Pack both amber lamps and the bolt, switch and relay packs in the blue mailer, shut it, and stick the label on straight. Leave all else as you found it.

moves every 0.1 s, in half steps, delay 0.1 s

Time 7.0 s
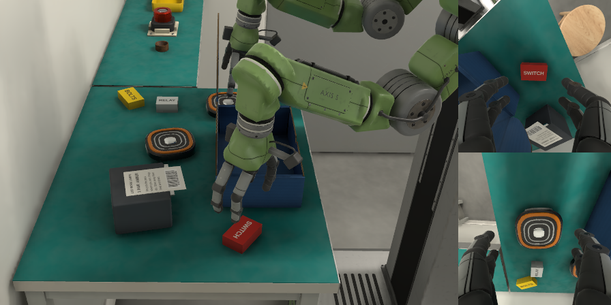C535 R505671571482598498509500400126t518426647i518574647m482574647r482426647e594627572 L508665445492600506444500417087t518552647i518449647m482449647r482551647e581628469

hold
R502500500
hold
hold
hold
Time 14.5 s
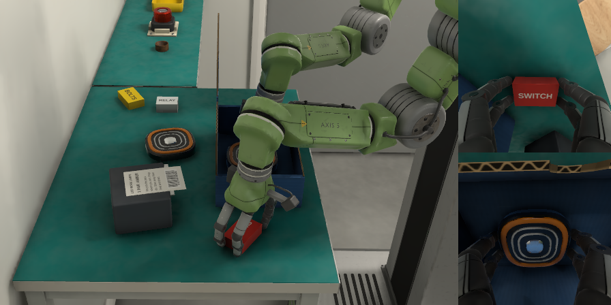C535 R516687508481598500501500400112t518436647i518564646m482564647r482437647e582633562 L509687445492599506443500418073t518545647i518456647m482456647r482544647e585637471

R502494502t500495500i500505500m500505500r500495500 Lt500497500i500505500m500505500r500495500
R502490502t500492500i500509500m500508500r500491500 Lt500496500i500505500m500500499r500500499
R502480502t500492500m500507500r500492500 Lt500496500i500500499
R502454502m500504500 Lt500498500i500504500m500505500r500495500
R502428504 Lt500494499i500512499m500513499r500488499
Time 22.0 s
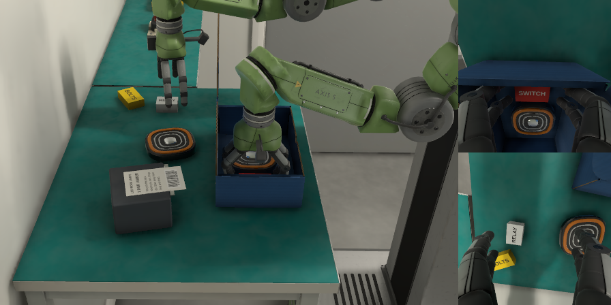C535 R467669554500600500521500402126t518426647i518574646m482574647r482426646e544614565 L515680477500599510400500499079t518548647i518453646m482453646r482547646e591635473

L502500468
L502498460
L503500452
L502500446
R502500482 L502500446
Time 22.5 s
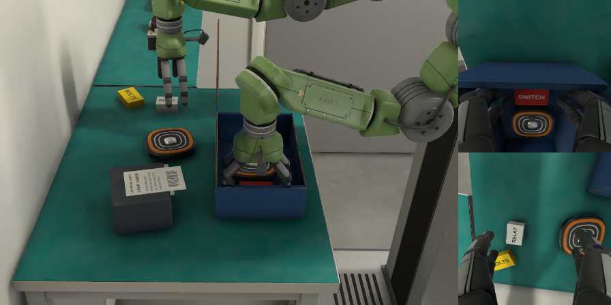C535 R467669554500600500521500402126t518426647i518574646m482574647r482426646e544614565 L515680468500599510400500499079t518548647i518453646m482453646r482547646e590635473

R503502454500498500500 L502500446
R504502430 L502498446
R505502418 L502498450
R503502416500498500500 L503500458
R505502420 L501500470
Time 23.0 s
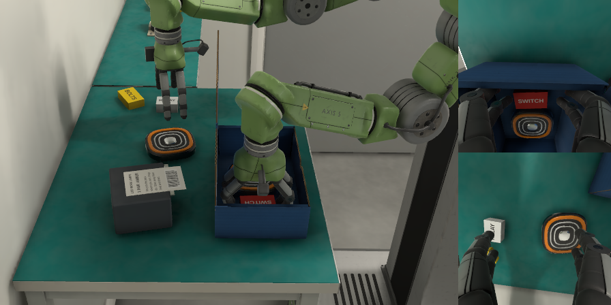C535 R468670537500600500523500403126t518426647i518574646m482574647r482426646e542614558 L515680453500599510400500499079t518548647i518453646m482453646r482547646e586635471

R503500436 L501486488
R503500456 L503462510
R503500476 L509440509
L522428486498502500500
L533438455496500500500
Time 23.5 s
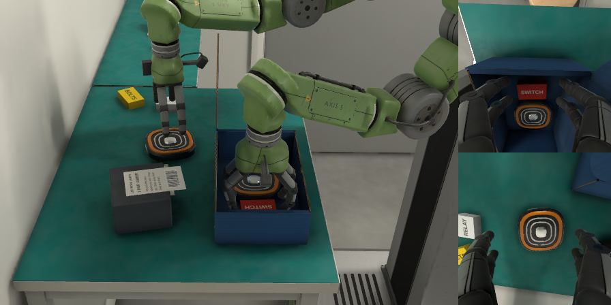C535 R468670526500600500523500403126t518426647i518574646m482574647r482426646e540613553 L517671452500600510400500499079t518548647i518453646m482453646r482547646e586632471

L542462430494500499500
L536476415494500499500
R502498500 L516476407494500499500
L498472405494500499500
Re498502500 L489470404492500499500e460454463
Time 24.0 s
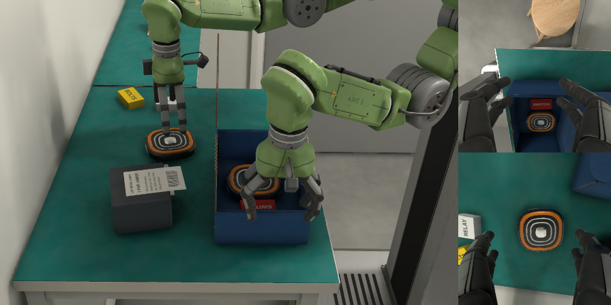C535 R468670526500600500523500403126t518426647i518574646m482574647r482426646e540613553 L524661431500600506400500499079t518548647i518453646m482453646r482547646e585625469

L486470410492500499500
L485474422492500501500
L489482440
L492486461
L498492480496500500500
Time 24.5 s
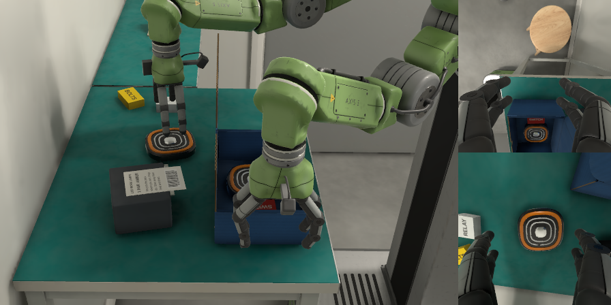C535 R468670526500600500523500403126t518426647i518574646m482574647r482426646e540613553 L520655409500600502400500499079t518548647i518453646m482453646r482547646e574617457

hold
hold
hold
hold
hold
R501526488t500501500i500499500r500501500
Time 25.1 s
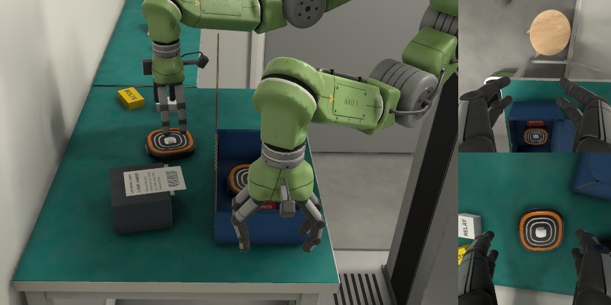C535 R468670526500600500523500403126t518426647i518574646m482574647r482426646e540613553 L520655408500600500400500499079t518548647i518453646m482453646r482547646e574617457

R501552476500498502500t500505501i500493502m500494502r500507502
R502564480t500502500i500499500m500499500r500501500
R503562492t500504501i500494502m500494502r500506502
R502548500t500498499i500502499m500502499r500498499
R502530502
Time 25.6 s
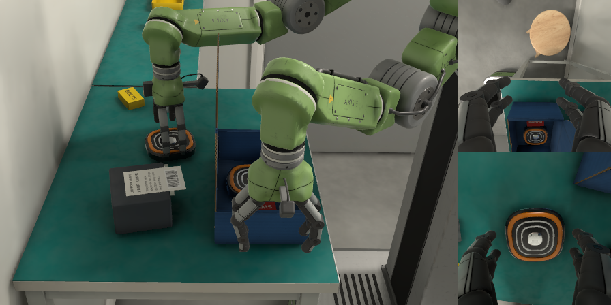C535 R468683522500600500524500403125t518429647i518570647m482571648r482430647e540616551 L520655408500600500400500499079t518548647i518453646m482453646r482547646e574617457

R502512502t500498499
hold
R502498500i500501500
hold
Rt500504500i500497500m500498500r500503500
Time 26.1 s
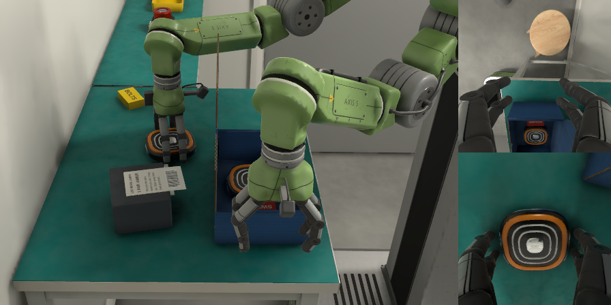C535 R468687522500600500524500403126t518428646i518573646m482572647r482428647e540617551 L520655408500600500400500499079t518548647i518453646m482453646r482547646e574617457

R502500502t500506500i500495500m500496500r500505500
Ri500495500m500496500r500505500
R502502502t500503500i500495500m500496500r500505500
Rt500502500i500495500m500496500r500505500
Rt500502500i500495500m500496500r500504500
Rt500502500i500495500m500497500r500504500
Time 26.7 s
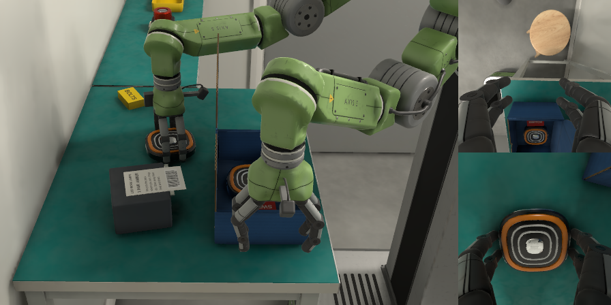C535 R468688522500600500524500403112t518436647i518563647m482564647r482437647e540617551 L520655408500600500400500499079t518548647i518453646m482453646r482547646e574617457

Rt500503500i500501500m500497499r500499500
Rt500503500i500501500m500497499
Rt500501501i500496501m500499501r500504501
Rt500505502i500488502m500491503r500512502
Rt500510502i500481502m500483503r500519502
Rt500513501i500479502m500480502r500520502
Rt500512501i500480502
R504494504m500482502
R505470511
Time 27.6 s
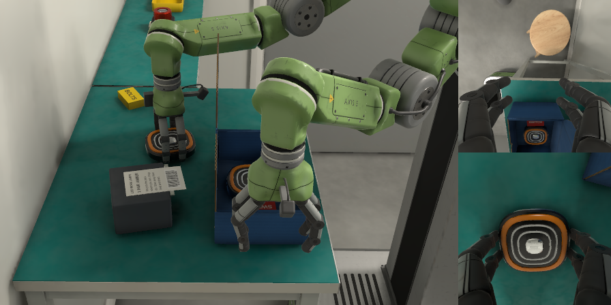C535 R468688522500600500524500403108t518438647i518561647m482561647r482438647e540617551 L520655408500600500400500499079t518548647i518453646m482453646r482547646e574617457

R506446521500502500500
R512444554500504500500
R523458587500506498500
R535472601500508498500
R546476596500508500500
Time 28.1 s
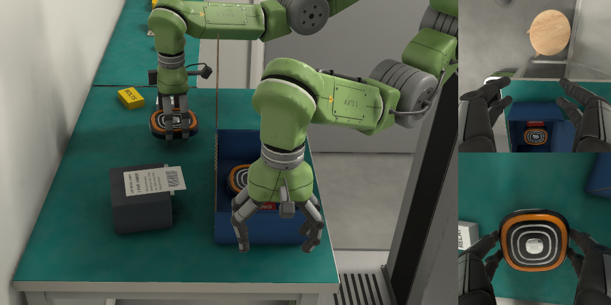C535 R471678532500600500521500402108t518438647i518561647m482562647r482438647e544618557 L520655408500600500400500499079t518548647i518453646m482453646r482547646e574617457

R568476574500508500500
R589472546502508498500 L502498500
R603472517502508498500
R607472496500506498500
R603474477500506498500
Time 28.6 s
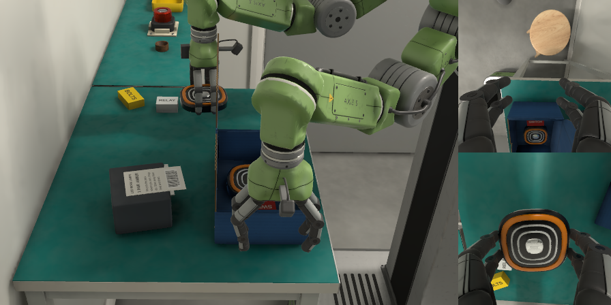C535 R490671548499600500514500401108t518438647i518561647m482561647r482438647e564624566 L520655408500600500400500499079t518548647i518453646m482453646r482547646e574617457

R597476459500506498500
R583478439500508498500
R569482421500506496500
R551484407500506496500
R534488397500506498500
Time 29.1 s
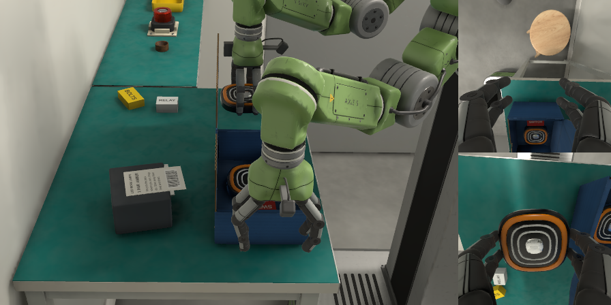C535 R513665536499600500508500400108t518438647i518561647m482561647r482438647e580625567 L520655408500600500400500499079t518548647i518453646m482453646r482547646e573617457

R518492391498506500500
R508494392498504500500
R502494392498504498500
R500494393498504500500
R499494401
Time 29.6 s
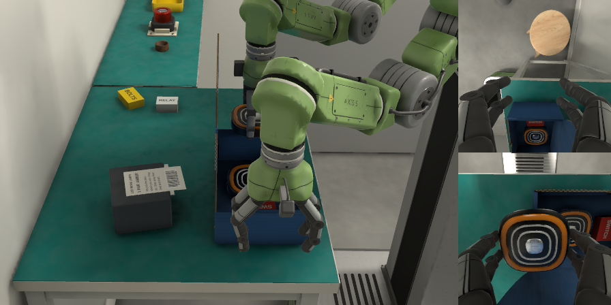C535 R517663507500600501503501400108t518438647i518561647m482562647r482438647e572624555 L520655408500600500400500499079t518548647i518453646m482453646r482547646e574617457

R499494415498502500500
R501494440
R500496464498502502500
R502496484
hold
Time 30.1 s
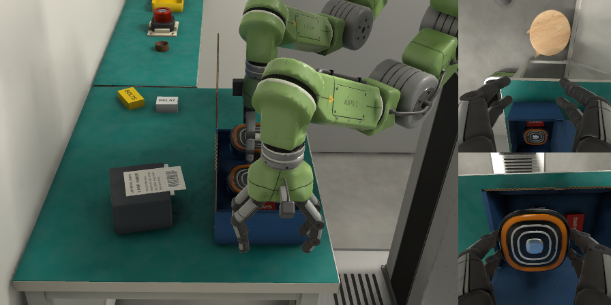C535 R516662488500600501501501400108t518438647i518561647m482562647r482438647e566622543 L520655408500600500400500499079t518548647i518453646m482453646r482547646e574617457

R502498502498500500500
hold
hold
hold
hold
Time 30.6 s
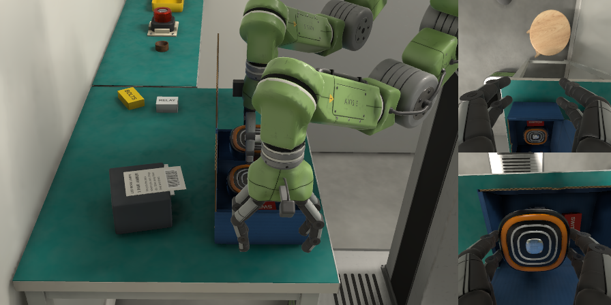C535 R516662487500600500500500400108t518438647i518561647m482561647r482438647e565622542 L520655408500600500400500499079t518548647i518453646m482453646r482547646e574617457

R502522502
R502548500
R502562500
R502562502
R502550502
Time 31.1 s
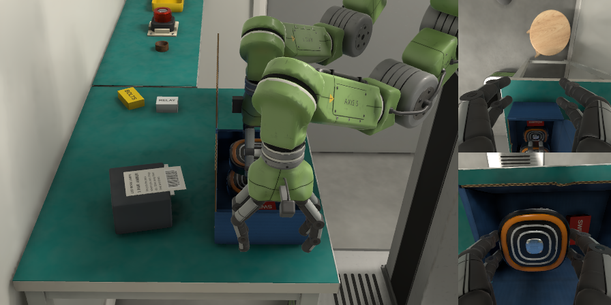C535 R516673487500600500500500400108t518438647i518561647m482562647r482438647e566626543 L520655408500600500400500499079t518548647i518453646m482453646r482547646e574617457

R504536502
R502522502
R502514502
R502506502
hold
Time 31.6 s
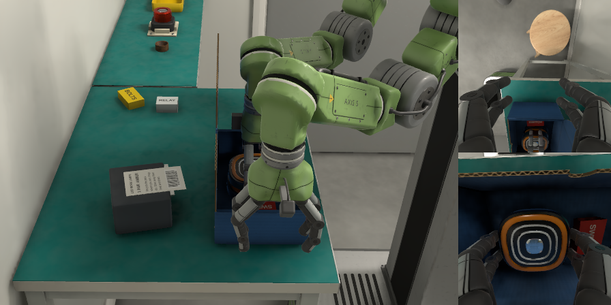C535 R516681487500600500500500400108t518438647i518561647m482561647r482438647e567629544 L520655408500600500400500499079t518548647i518453646m482453646r482547646e574617457

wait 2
R502500502t500506501i500491501m500491501r500510501
Rt500499500i500500501m500500501r500500501
Ri500501500m500501500r500499500
R502496500t500498500i500501500m500501500r500498500
Rt500498500i500502500m500501500r500498500
R502496502t500498500i500502500m500502500r500498500
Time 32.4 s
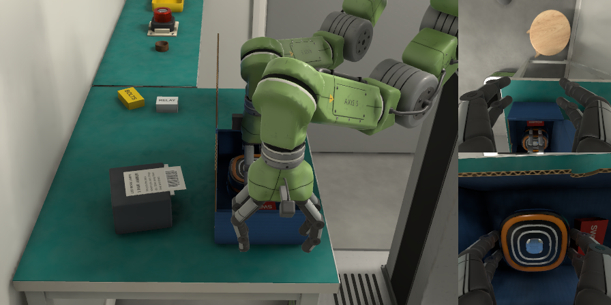C535 R516681487500600500500500400112t518436647i518563647m482564647r482436647e567629544 L520655408500600500400500499079t518548647i518453646m482453646r482547646e574617457

R502490502t500495500i500506500m500506500r500495500
R502480502m500505500
R502456502
R501434508
R498428534500496502500
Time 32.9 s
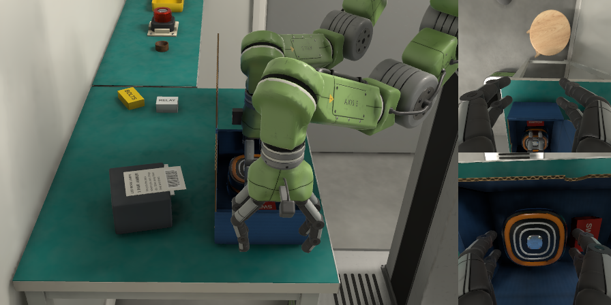C535 R516676487500600500500500400124t518430647i518570647m482570647r482430647e567628544 L520655408500600500400500499079t518548647i518453646m482453646r482547646e574617457

R497438564500492502500m500500499
R494460590500490502500
R490480604500490502500
R490496608500490504500
R486502607502488504500
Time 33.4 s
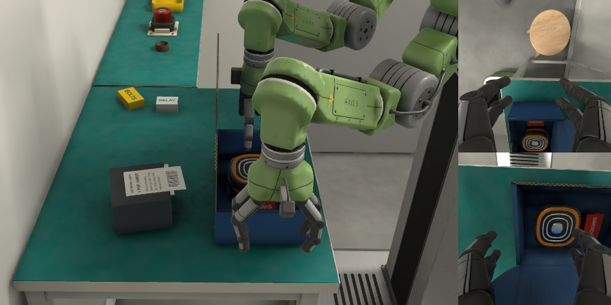C535 R515663504498600498507498400124t518430647i518570647m482569647r482430647e571626553 L520655408500600500400500499079t518548647i518453646m482453646r482547646e574617457

R480504606502488504500
R474504606502488504500
R468506605502488504500
R462506602502490504500
R455504598502490504500
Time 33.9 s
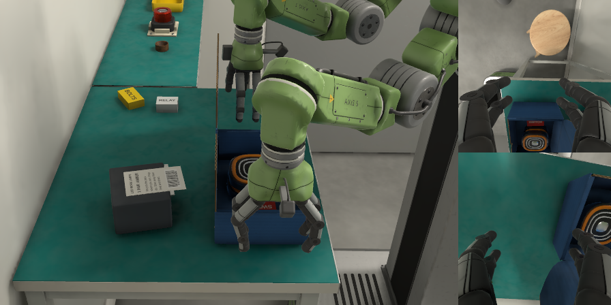C535 R508664532494600497518498402124t518430647i518570647m482570646r482430647e577627565 L520655408500600500400500499079t518548647i518453646m482453646r482547646e574617457

R445504593500490504500e478492514
R436504587500490504500e465490510
R431506581502488504500e454492511
R424506570501488506500e445492510
R415506563499488506500
